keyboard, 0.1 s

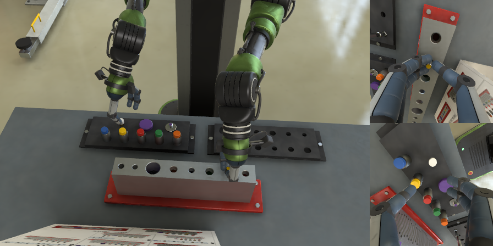R -178 756 669, 0 100 0, 47 0 88, 55, tips 0 -36 146, 12 35 147, -12 35 147. L 110 720 446, -1 100 7, 7 7 -99, 0, tips 0 9 146, 12 -7 147, -12 -10 147. Base. Camera 861, 0 77 64, 100 0 0

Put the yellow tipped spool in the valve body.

L> z9 thumb 0 5 1 index 0 -5 0 middle 0 -4 1
